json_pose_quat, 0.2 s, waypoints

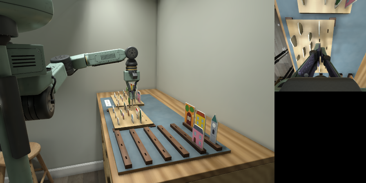R 758 -42 118, -1 -1 -100, 71 -70 0, 2. Base. Camera -54 -545 369, 84 49 -23, 50 -87 -1
{"arm": {"position": [0.758, -0.042, 0.118], "rotation": [0.002, 0.922, 0.386, -0.004], "gripper": 0.002}, "base": [0.000, 0.000, 0.000]}

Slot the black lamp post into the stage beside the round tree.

{"arm": {"position": [0.761, -0.034, 0.105], "rotation": [0.001, 0.922, 0.387, -0.002], "gripper": 0.000}}
